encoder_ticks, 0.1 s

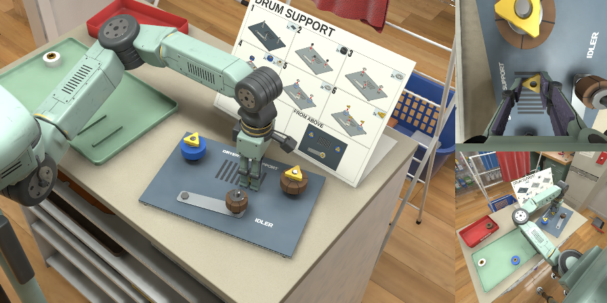R joints -13 107 80 102 72 96 -18, 588 -315 31, 0 0 -100, -96 -27 0, 32. Torso joints 579. Base. Camera -75 -801 980, 52 44 -73, 65 -76 0
1902,3260,2953,3213,2862,3144,1842,32,579,0,0,2048

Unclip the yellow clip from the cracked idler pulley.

1902,3260,2952,3213,2861,3144,1842,72,579,0,0,2048
